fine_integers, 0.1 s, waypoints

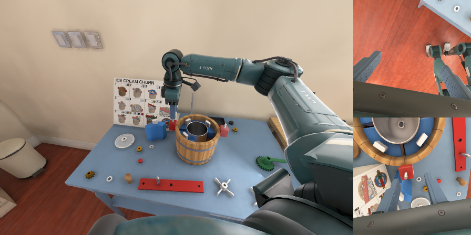R 501 -214 244, -1 1 -100, -85 53 1, 45. L 387 328 331, 0 1 -100, -33 -94 -1, 110. Base. Head -26 39. Camera 106 -37 566, 70 -34 -63, -44 -90 0
50066,-21437,24430,15224,-27423,-208,4470,38666,32838,33098,-30903,5247,75,11000,0,0,0,-4503,6796

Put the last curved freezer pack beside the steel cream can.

54259,-19526,22967,9157,-30033,-191,4470,38677,32884,33086,-30919,5208,159,11000,-10,-17,-4,-4470,6796
